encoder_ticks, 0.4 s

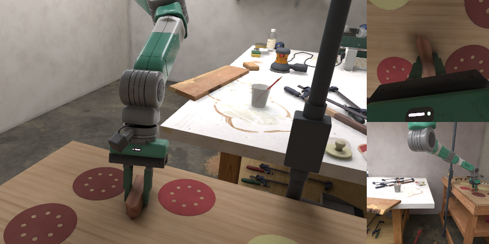R joints 34 82 113 46 81 54 -6, 387 -587 914, 7 -25 -97, -96 -28 0, 27. Torso joints 401. Base. Camera 661 -1031 1325, -34 84 -42, 92 39 5
2432,2982,3331,2567,2971,2657,1983,27,401,0,0,2048

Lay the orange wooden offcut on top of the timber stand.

2432,2982,3331,2566,2971,2657,1983,58,401,0,0,2048
